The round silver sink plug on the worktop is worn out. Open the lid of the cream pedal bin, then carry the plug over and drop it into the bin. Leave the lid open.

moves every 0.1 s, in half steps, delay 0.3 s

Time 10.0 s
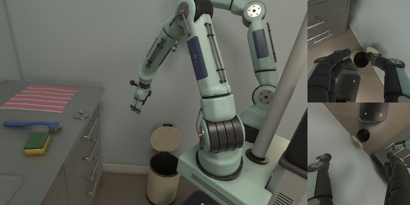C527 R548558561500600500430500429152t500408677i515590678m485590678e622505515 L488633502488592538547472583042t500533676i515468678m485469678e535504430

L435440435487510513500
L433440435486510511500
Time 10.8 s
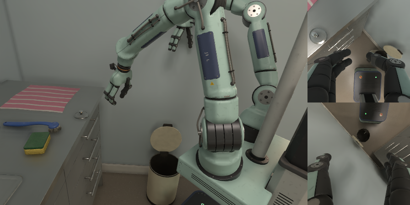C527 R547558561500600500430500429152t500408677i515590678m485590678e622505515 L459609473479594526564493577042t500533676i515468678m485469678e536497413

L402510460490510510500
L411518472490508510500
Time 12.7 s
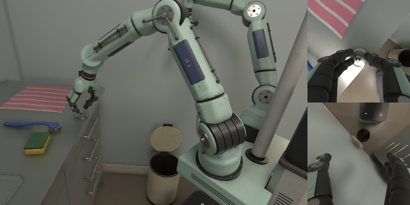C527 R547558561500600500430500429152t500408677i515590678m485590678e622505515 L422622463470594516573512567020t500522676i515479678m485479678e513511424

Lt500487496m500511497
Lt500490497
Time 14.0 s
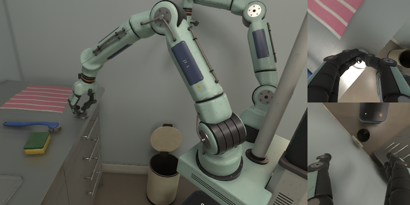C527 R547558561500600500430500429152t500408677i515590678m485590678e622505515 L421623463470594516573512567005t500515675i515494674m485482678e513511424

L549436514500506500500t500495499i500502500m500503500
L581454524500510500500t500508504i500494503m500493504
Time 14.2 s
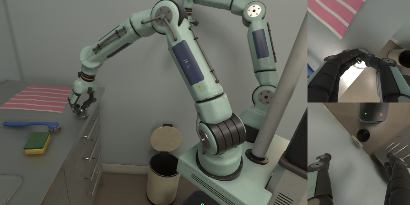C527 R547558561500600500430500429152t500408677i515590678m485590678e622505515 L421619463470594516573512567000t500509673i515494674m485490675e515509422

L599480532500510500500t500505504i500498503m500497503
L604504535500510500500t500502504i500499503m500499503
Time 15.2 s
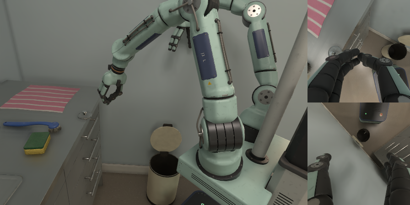C527 R547558561500600500430500429152t500408677i515590678m485590678e622505515 L452613474471594521581512558000t500506675i515495677m485495677e534499418

L473476475500496500500t500512501i500488501m500488501
L452466456500492500500t500523501i500479501m500477501
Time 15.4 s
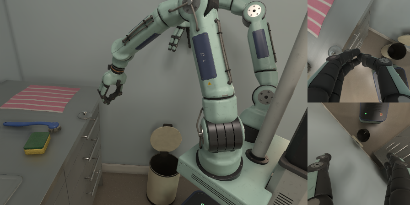C527 R547558561500600500430500429152t500408677i515590678m485590678e622505515 L452613474472594520581512558000t500506675i515495677m485495677e534499418

L437468441500490500500t500523501i500480501
L429484441498490498500t500516500i500483500m500483500
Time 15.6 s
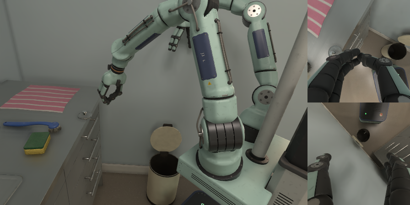C527 R548558561500600500430500429152t500408677i515590678m485590678e622505515 L451612473471594520580512558000t500508675i515494677m485494677e533499417

L430506457498492498500t500507500
L443520481500494500500m500496500
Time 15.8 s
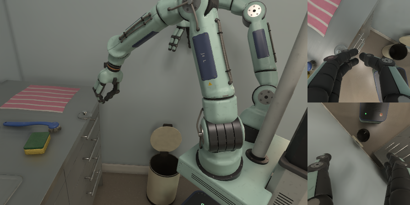C527 R548558561500600500430500429152t500408677i515590678m485590678e622505515 L445608467471594519578512561019t500522676i515482678m485480678e531499413

L462522500500496502500
L478514505500496502500
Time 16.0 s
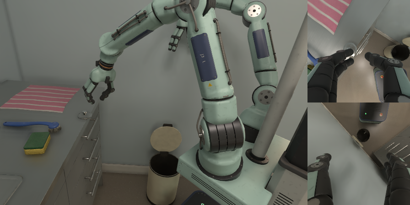C527 R548558561500600500430500429152t500408677i515590678m485590678e622505515 L438607461471594518576512564037t500532676i515472678m485471678e526500413

L490508504
hold
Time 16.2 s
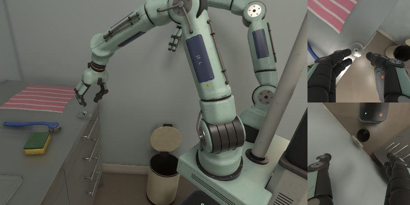C527 R547558561500600500430500429152t500408677i515590678m485590678e622505515 L432610460471594517575512565041t500533677i515469678m485469678e523502415

hold
hold
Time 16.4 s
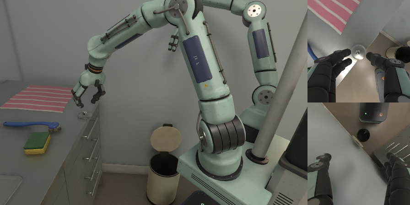C527 R547558561500600500430500429152t500408677i515590678m485590678e622505515 L430611460470594517574512566042t500533677i515469678m485469678e522503417

L488524507t500498500i500502500m500502500
L479548513t500494500i500505500m500505500
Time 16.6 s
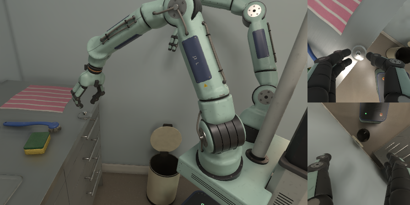C527 R547558561500600500430500429152t500408677i515590678m485590678e622505515 L430611460470594517574512566042t500533677i515469678m485469678e522503417

L479554513t500491500i500508500m500508500
L486544511t500490500i500510500m500510500
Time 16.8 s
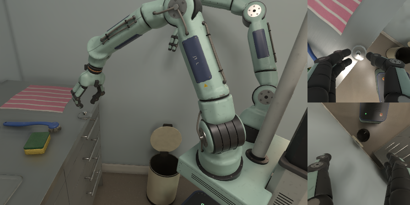C527 R548558561500600500430500429152t500408677i515590678m485590678e622505515 L429613461470594517574512566041t500533677i515469678m485469678e521504418

L492530506t500489500i500511500m500512500
L494520502t500498500i500501500m500501500
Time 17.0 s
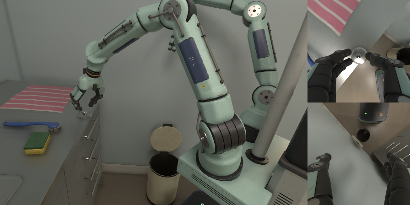C527 R547558561500600500430500429152t500408677i515590678m485590678e622505515 L426619462470594516574512566032t500528677i515473678m485473678e517507421

L496510502t500496498i500502499m500502499
Lt500488496i500509497m500509497
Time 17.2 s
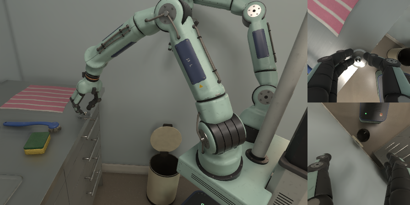C527 R548558561500600500430500429152t500408677i515590678m485590678e622505515 L426623463470594516574512566020t500521677i515479678m485479678e515509423

L500502500t500485494i500513496m500513496
hold
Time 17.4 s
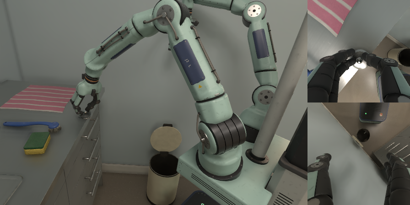C527 R547558561500600500430500429152t500408677i515590678m485590678e622505515 L425624463470594517574512566017t500519676i515480678m485480678e515510423

Lt500495498i500504499m500506498
Lt500499501i500501500m500502500
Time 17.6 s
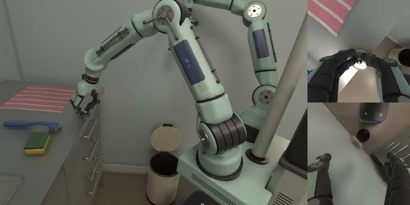C527 R547558561500600500430500429152t500408677i515590678m485590678e622505515 L425624463470594517574512566003t500511674i515487676m485485676e515510423

Li500500501
Lt500502502i500499501m500499501
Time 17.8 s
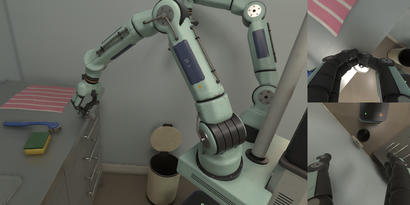C527 R547558561500600500430500429152t500408677i515590678m485590678e622505515 L425624463470594517574512566000t500506671i515491674m485491675e515510423

Lt500505503i500497502m500497502
Lt500506503
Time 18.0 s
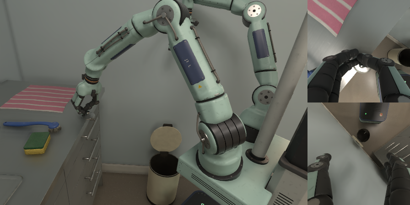C527 R547558561500600500430500429152t500408677i515590678m485590678e622505515 L425624463470594517574512566000t500506672i515491675m485491675e515510423

L500498500t500505502m500497502
L498492500t500508502i500494502m500493502
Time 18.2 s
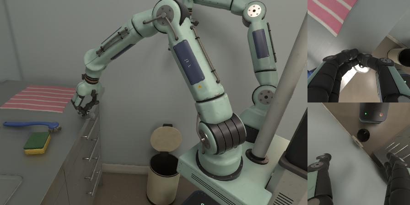C527 R547558561500600500430500429152t500408677i515590678m485590678e622505515 L425624463470594517574512566000t500508673i515490676m485490675e515510423

L496484500t500515502i500486502m500485502
L496478500t500519501i500482501m500482501
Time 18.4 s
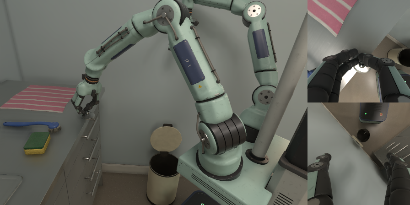C527 R547558561500600500430500429152t500408677i515590678m485590678e622505515 L425624463470594517574512566000t500512675i515488677m485489676e515510423

L500474500t500515500i500485500m500485500
L506478498
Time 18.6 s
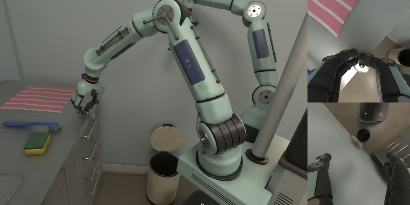C527 R547558561500600500430500429152t500408677i515590678m485590678e622505515 L425622463470594517574512566012t500518676i515483678m485483678e515509422

L512482495
L518490493
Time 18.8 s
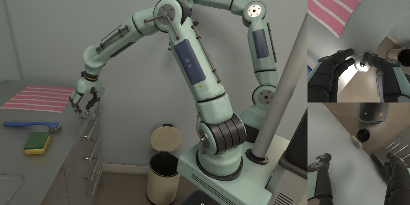C527 R547558561500600500430500429152t500408677i515590678m485590678e622505515 L425620463470594517574512566035t500530677i515472678m485472678e516509422

L520498493
L516506495
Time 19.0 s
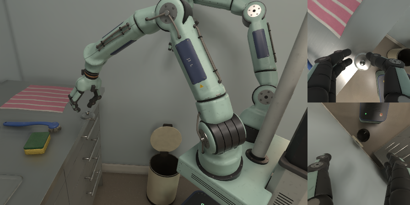C527 R547558561500600500430500429152t500408677i515590678m485590678e622505515 L426618463470594517574512566041t500533676i515469678m485469678e517507421

L510514496
L504520498
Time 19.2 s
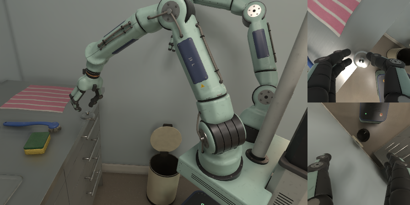C527 R547558561500600500430500429152t500408677i515590678m485590678e622505515 L428617462470594517574512566042t500533676i515468678m485468678e519506420

L502526500
L500524500
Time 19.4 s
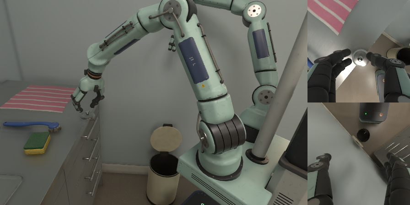C527 R547558561500600500430500429152t500408677i515590678m485590678e622505515 L429619462470594517574512566042t500533676i515468678m485468678e519506420

L500518500
L500510500
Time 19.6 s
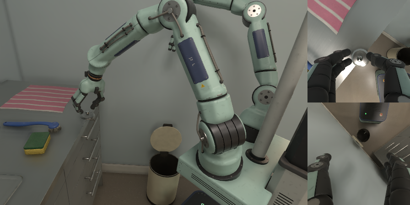C527 R547558561500600500430500429152t500408677i515590678m485590678e622505515 L429621462470594517574512566042t500533676i515468678m485468678e518507420

hold
hold
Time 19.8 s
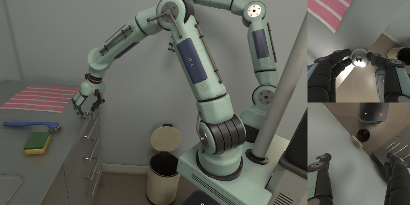C527 R547558561500600500430500429152t500408677i515590678m485590678e622505515 L429623462470594517574512566042t500533676i515468678m485468678e517508421

L500500500
hold
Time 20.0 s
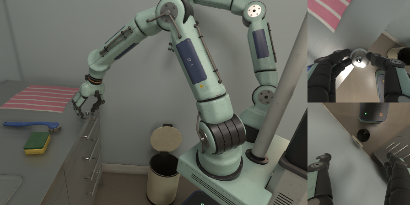C527 R547558561500600500430500429152t500408677i515590678m485590678e622505515 L429624462470594517574512566042t500533676i515468678m485468678e517508421

hold
L500498500t500497500i500503500m500503500
Lt500494500i500507500m500506500
Lt500491500i500510500m500510500
L500498500t500489500i500511500m500511500
Lt500503500i500511500m500511500
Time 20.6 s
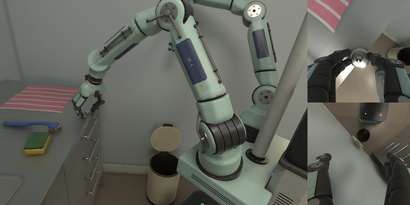C527 R547558561500600500430500429152t500408677i515590678m485590678e622505515 L429624462470594517574512566037t500530676i515471678m485471678e517508421

Lt500499499i500500499m500501499
Lt500493497i500500498m500503498
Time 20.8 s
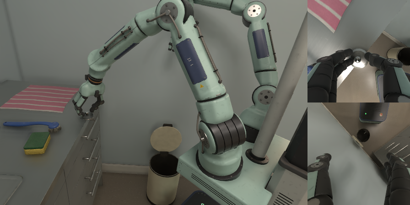C527 R547558561500600500430500429152t500408677i515590678m485590678e622505515 L429624462470594517574512566027t500526677i515477678m485476678e517508421

Lt500485495i500502497m500502497
Lt500488496m500505498
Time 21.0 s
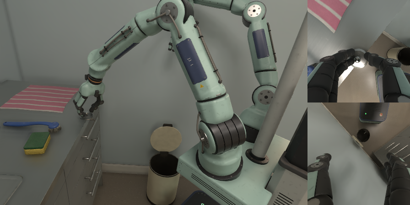C527 R547558561500600500430500429152t500408677i515590678m485590678e622505515 L429624462470594517574512566026t500529677i515482678m485479679e517508421

Lt500489497i500504499m500510497
Lt500492498m500513497
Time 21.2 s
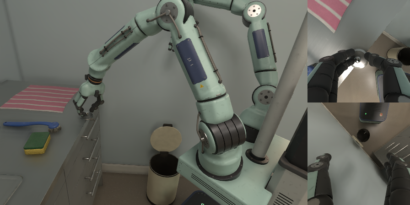C527 R547558561500600500430500429152t500408677i515590678m485590678e622505515 L429624462470594517574512566024t500525676i515481676m485475678e517508421

hold
Lt500491497i500502500
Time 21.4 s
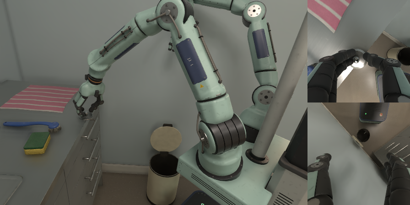C527 R547558561500600500430500429152t500408677i515590678m485590678e622505515 L429624462470594517574512566022t500523676i515484675m485473678e517508421

Lt500489496m500511497
Li500501500
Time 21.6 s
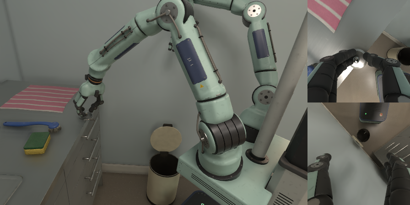C527 R547558561500600500430500429152t500408677i515590678m485590678e622505515 L429624462470594517574512566021t500524676i515486675m485475678e517508421

Lt500493497i500497501m500508498
Lt500501499i500490502m500502499
Lt500506500i500486503m500497500
Lt500506501
Lt500505501m500496500
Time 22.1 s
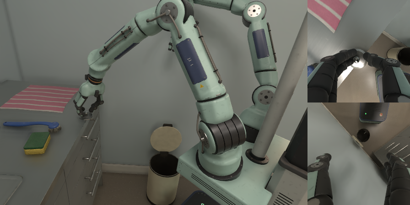C527 R547558561500600500430500429152t500408677i515590678m485590678e622505515 L429624462470594517574512566022t500524676i515485676m485475678e517508421

Lt500502500m500498500
L500498500
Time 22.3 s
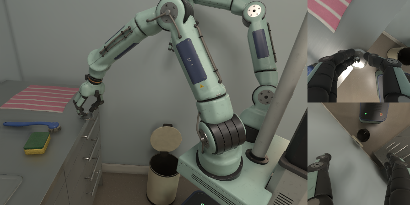C527 R547558561500600500430500429152t500408677i515590678m485590678e622505515 L429624462470594517574512566030t500527676i515476678m485474678e517508421

L500496498
L498494496500500498500
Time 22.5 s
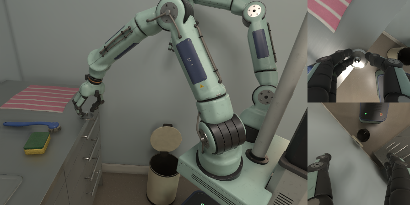C527 R547558561500600500430500429152t500408677i515590678m485590678e622505515 L429624462470594517574512566036t500530677i515472678m485471678e517508421

L494494494502502496500
L492498492504502496500
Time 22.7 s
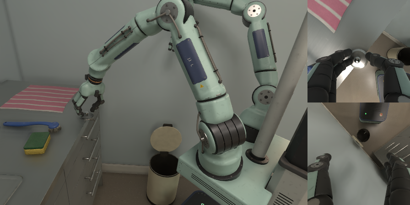C527 R547558561500600500430500429152t500408677i515590678m485590678e622505515 L429623462470594517574512566036t500530676i515472678m485471678e517507421

L492502492
L496500496502500498500
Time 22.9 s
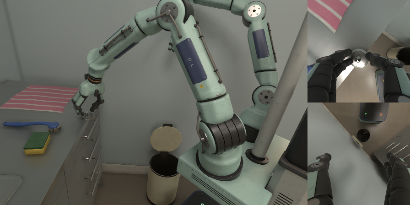C527 R548558561500600500430500429152t500408677i515590678m485590678e622505515 L429623461471594517575511566036t500530676i515472678m485471678e516507420

hold
hold
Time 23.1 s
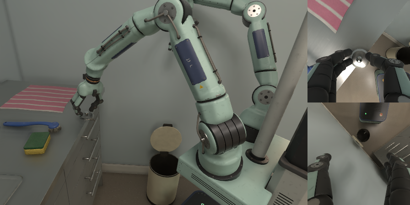C527 R547558561500600500430500429152t500408677i515590678m485590678e622505515 L428623460472594518575509566036t500530676i515472678m485471678e515508418

hold
L502502502t500497500i500504500m500503500
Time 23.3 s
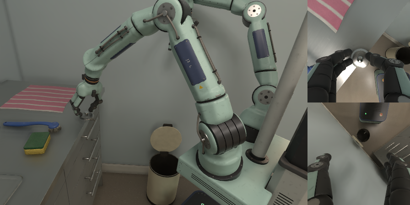C527 R547558561500600500430500429152t500408677i515590678m485590678e622505515 L428623460473594519575508566036t500530676i515472678m485471678e515508418

L504502504t500494500i500507500m500507500
L504502502t500491500i500510500m500510500
L502502500t500489500i500506500m500511500
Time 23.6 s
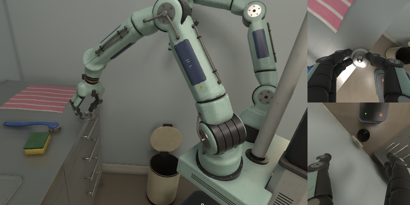C527 R547558561500600500430500429152t500408677i515590678m485590678e622505515 L428623460473594519575509566035t500530676i515473678m485472678e515508418

Lt500496500i500506500m500505500
Lt500496500i500505500m500505500
